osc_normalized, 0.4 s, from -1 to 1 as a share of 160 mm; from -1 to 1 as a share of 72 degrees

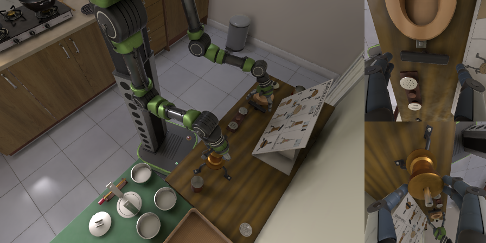R 473 -286 1061, -1 24 -97, -92 37 11, 66, tips 0 -42 145, 12 42 146, -12 42 146. L 593 177 933, 0 0 -100, 94 -35 0, 126, tips 0 74 145, 12 -73 147, -12 -73 147. Base. Camera 516 -705 1901, -25 50 -83, 91 41 -3

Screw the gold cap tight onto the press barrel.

[-0.009, -0.001, -0.004, 0.002, 0.003, -0.549, 0.22, 0.000, 0.050, -0.004, 0.000, -0.036, 0.001, 0.000, -0.035, 0.001, 0.000, 0.000, 0.000, 0.000, 0.000, 0.000, -1.00, 0.000, 0.000, 0.000, 0.000, 0.000, 0.000, 0.000, 0.000, 0.000, 0.000, 0.000, 0.000]
